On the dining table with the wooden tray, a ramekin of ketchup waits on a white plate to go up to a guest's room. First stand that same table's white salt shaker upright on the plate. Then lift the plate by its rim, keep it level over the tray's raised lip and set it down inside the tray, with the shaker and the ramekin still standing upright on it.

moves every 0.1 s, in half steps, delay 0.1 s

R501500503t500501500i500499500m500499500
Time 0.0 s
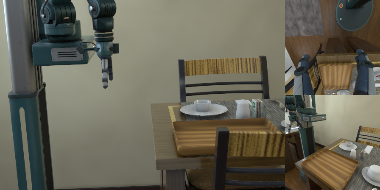C514 R466574608500600500500500600106t500437622i510562623m490562623e443470633

R510500506t500509500i500491500m500491500
R524502514499502497500t500512500i500488500m500488500
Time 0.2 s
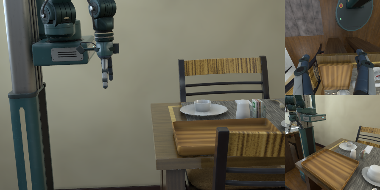C514 R466574608500600500500500600106t500437622i510562623m490562623e444470633

R550508526498504495500t500511500i500489500m500489500
R575512539499506491500t500508499i500492499m500492499
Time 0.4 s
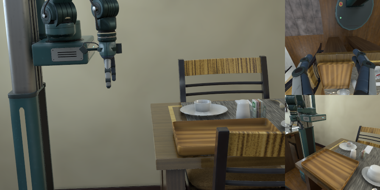C514 R470574610501600500501500600092t500446623i510552624m490552624e445470633

R595514547498506488500t500505499i500497499m500497499
R606516553498506488500t500499500i500497500m500497500
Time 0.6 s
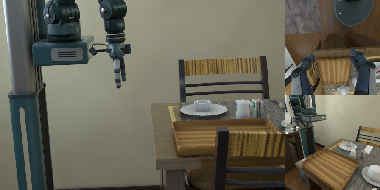C514 R479576614505600499503501600083t500451622i510548623m490548623e450471634

R609516557498506488500t500499500i500499500m500499500
R609516557499508487500t500501500
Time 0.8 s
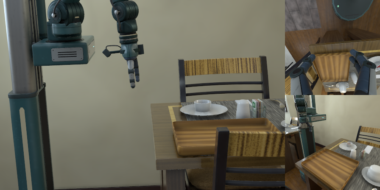C514 R491578619508600498505501600082t500451622i510547623m490547623e457472637

R607516556499508487500t500504500i500495500m500495500
R608516554499506487500t500501500i500499500m500499500
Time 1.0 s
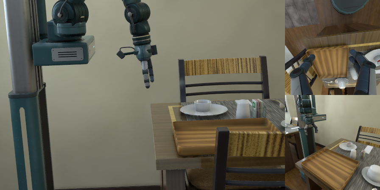C514 R502579625513599498509501600081t500451622i510547623m490547623e465474640

R608516554499506487500t500501500
R608516554499508487500i500502500m500502500
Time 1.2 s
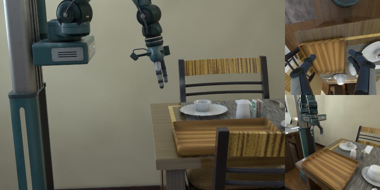C514 R514581631517598497511501599078t500452622i510544623m490544623e473477643

R608516554497508486500
R607516556497508486500
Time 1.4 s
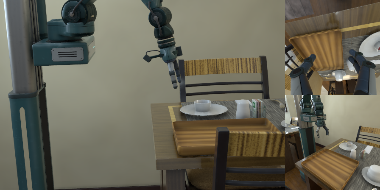C514 R526583637521598496514501599078t500453622i510545623m490545623e481480647

R607516556499508487500
R606516553499506487500
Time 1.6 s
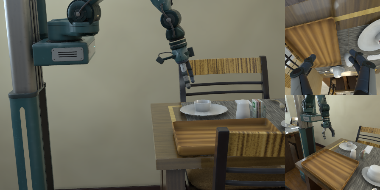C514 R538585643526596494517501599079t500453622i510546623m490546623e488483652

R606516553499506487500
R606516553497508486500
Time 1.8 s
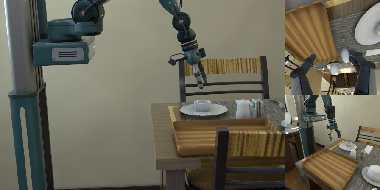C514 R550587648530595494519501598079t500453622i510546623m490546623e495487657

R603516550496508488500
R597514548498506488500
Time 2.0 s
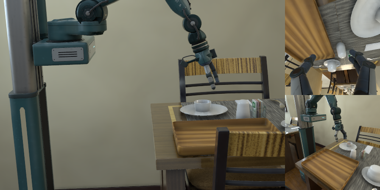C514 R561589654534594492522501598079t500453622i510546623m490546623e502492662

R578510538498506488500
R553506523
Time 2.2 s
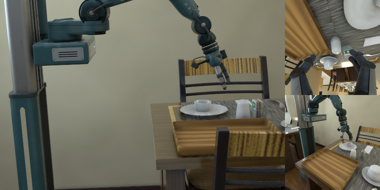C514 R572591659537593491524500597079t500453622i510546623m490546623e507498667

R530502512500502496500
hold
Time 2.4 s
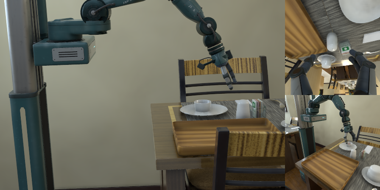C514 R577591662538592490526500597079t500453622i510546623m490546623e510502670

hold
hold
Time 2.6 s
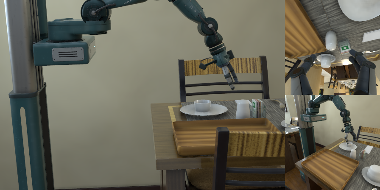C514 R577592662539592490526500597079t500453622i510546623m490546623e510503671

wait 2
R496498499
R496496499
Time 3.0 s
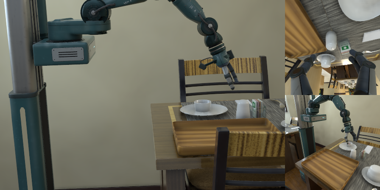C514 R577592662539592490526500597079t500453622i510546623m490546623e510503671

hold
hold
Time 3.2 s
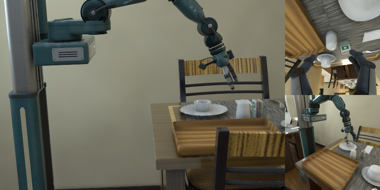C514 R577591662539591490526500597079t500453622i510546623m490546623e510502671

R498502499t500502500i500499500m500499500
R501510498498500499500t500510500i500491500m500491500
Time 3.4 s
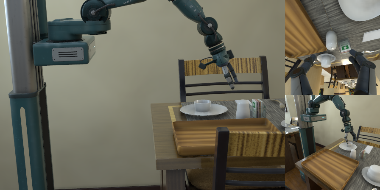C514 R577591662539592490526500597079t500453622i510546623m490546623e510502671

R506520496499500497500t500512500i500488500m500488500
R514538493t500510500i500488500m500488500
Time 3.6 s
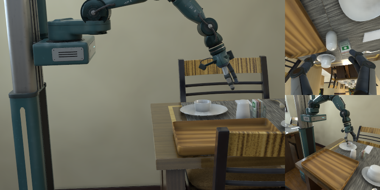C514 R577592662539591489526500597074t500456622i510544623m490544623e511503671

R520556489500500496500t500506500i500495500m500495500
R522564487t500504500i500496500m500496500
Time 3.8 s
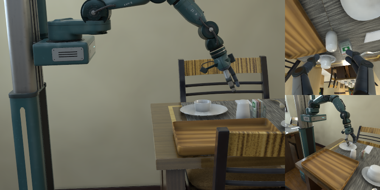C514 R579596661540591489526500597058t500463622i510536623m490536623e512507670

R520560489500500496500t500499500i500494500m500494500
R516548491t500496500i500498500m500498500
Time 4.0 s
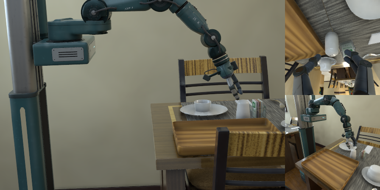C514 R582603660541591489526500597054t500466622i510534623m490534623e514515670

R514536493499500497500t500503500i500498500m500498500
R510522496t500503500i500501500m500501500
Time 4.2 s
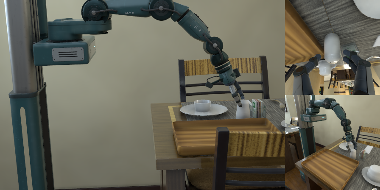C514 R584609659542590489526500597052t500464622i510531623m490531623e514522670

R504512500
R500504500
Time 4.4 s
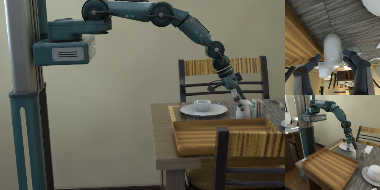C514 R585612658542590489526500597050t500466622i510531623m490531623e514527670

hold
hold
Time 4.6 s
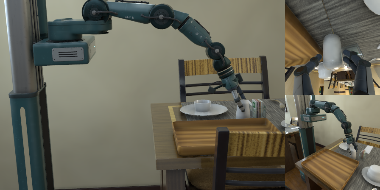C514 R586613658542590489526500597050t500467622i510531623m490531623e514528670

Rt500504500i500496500m500496500
Rt500505500i500495500m500495500
Rt500505500i500495500m500495500
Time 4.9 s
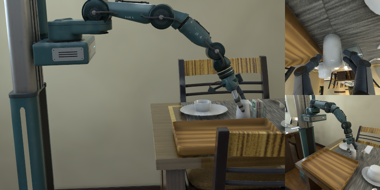C514 R586613658542590489526500597049t500468622i510531623m490531623e514528670

Rt500505500i500495500m500495500
Rt500505500i500495500m500495500
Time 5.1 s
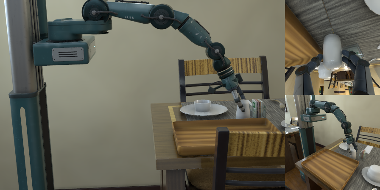C514 R586613658542590489526500597042t500471623i510528623m490528623e514528670

Rt500500499i500499500m500495500
Rt500504499i500497499m500497499
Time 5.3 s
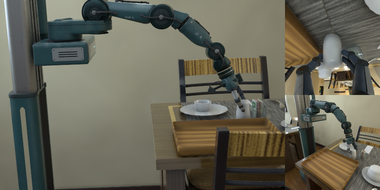C514 R586612658542590489526500597040t500472623i510527624m490526623e514528670

Rt500511497i500492498m500493498
Rt500518495i500488497m500489497
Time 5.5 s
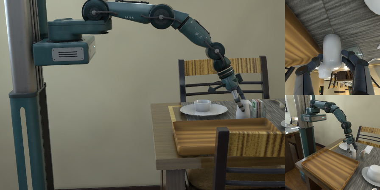C514 R586613658542590489526500597040t500472622i510526623m490525623e514528670

Rt500518495i500488497m500488497
Ri500487497
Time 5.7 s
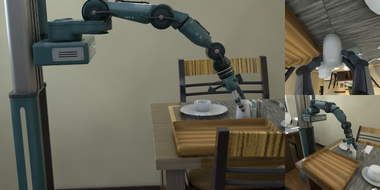C514 R586613658542590489526500597038t500473622i510526623m490525623e514528670

R498494499
R498488499
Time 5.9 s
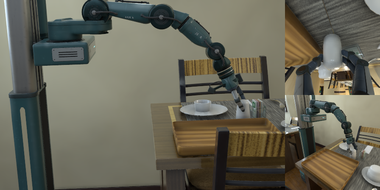C514 R586613658542590489526500597037t500474622i510526623m490525623e514528670

R495474502
R491458505
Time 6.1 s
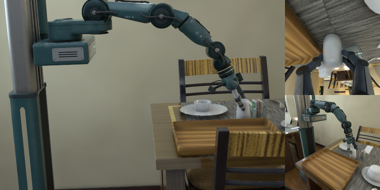C514 R586611658542590489526500597037t500474622i510526623m490525623e514528670

R478448517500504500500
R464448531500508500500
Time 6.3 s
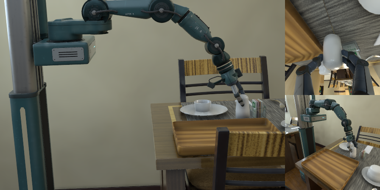C514 R585606659542590489526500597037t500474622i510526623m490525623e514523670

R446460549500512500500e493424534
R433476564500516500500e483440538
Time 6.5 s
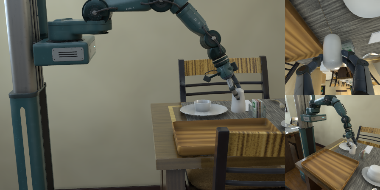C514 R580601663542590487529500596037t500474622i510526623m490525623e514513672

R425490569500518500500e474462537
R420498569500520500500e465476538
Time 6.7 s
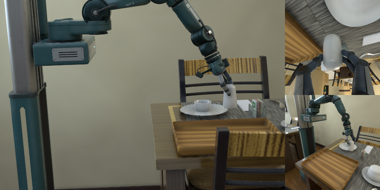C514 R573599670541590484535500594037t500474622i510526623m490525623e512506676

R422502566500518500500e467486540
R427504563501518503500e470492542
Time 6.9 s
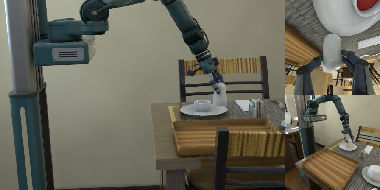C514 R565599677540590481542500591037t500474622i510526623m490525623e508503680

R443502550501514503500
R462502535500510500500
